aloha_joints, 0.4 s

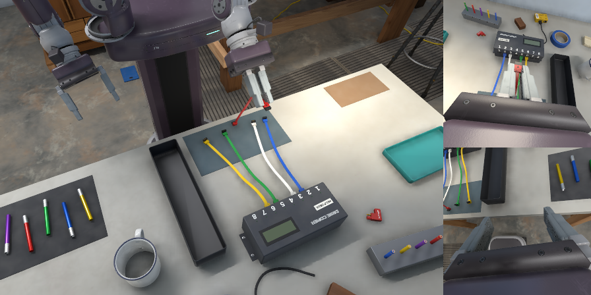R joints 88 -4 60 131 85 45 -2, 229 -301 148, 69 18 -70, 14 -98 -11, 94. L joints -31 -20 70 101 -128 31 -29, 462 49 233, 80 0 -60, -1 -100 -1, 13. Torso joints 740. Base. Camera 879 -253 744, -53 25 -81, 43 90 0
[-0.543, -0.357, 1.228, 1.764, -2.232, 0.547, -0.500, 0.14, 1.531, -0.067, 1.051, 2.282, 1.490, 0.780, -0.028, 1.00, 0.740, 0.000, 0.000, 0.000]

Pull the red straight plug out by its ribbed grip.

[-0.546, -0.391, 1.214, 1.774, -2.228, 0.551, -0.500, 0.00, 1.532, -0.068, 1.051, 2.283, 1.489, 0.780, -0.029, 1.00, 0.740, 0.000, 0.000, 0.000]
